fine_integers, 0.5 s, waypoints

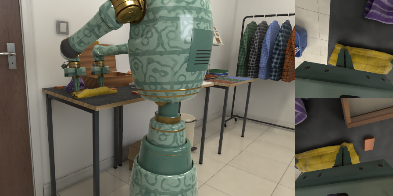R 533 -11 839, -13 0 -99, 1 -100 0, 2. L 529 166 839, -13 0 -99, 0 -100 0, 2. Base. Camera -625 868 1094, 64 -73 -22, -75 -67 4
53279,-1080,83922,-31325,-153,2056,182,52910,16581,83934,31340,-57,-2046,176,0,0,0

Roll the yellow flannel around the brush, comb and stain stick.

56042,-1047,83734,-31359,-150,847,285,55686,16701,83713,31392,-33,-891,281,8,-11,-1
